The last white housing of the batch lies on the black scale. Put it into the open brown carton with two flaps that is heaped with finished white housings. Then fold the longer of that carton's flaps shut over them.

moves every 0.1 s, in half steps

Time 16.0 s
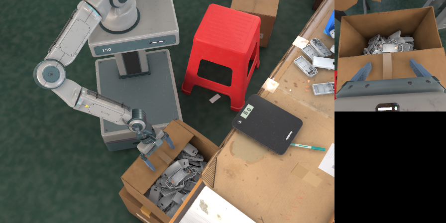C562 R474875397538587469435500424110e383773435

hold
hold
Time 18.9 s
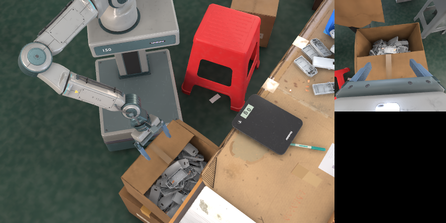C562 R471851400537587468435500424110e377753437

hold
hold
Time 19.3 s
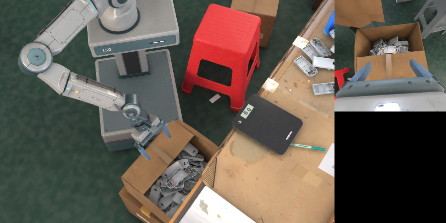C562 R471851400537587468435500424110e377753437

hold
hold
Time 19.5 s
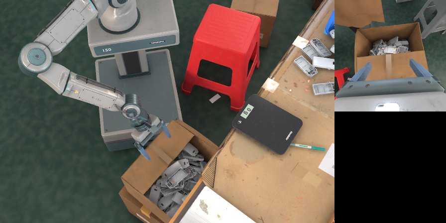C562 R471851400537587468435500424110e377753437

done
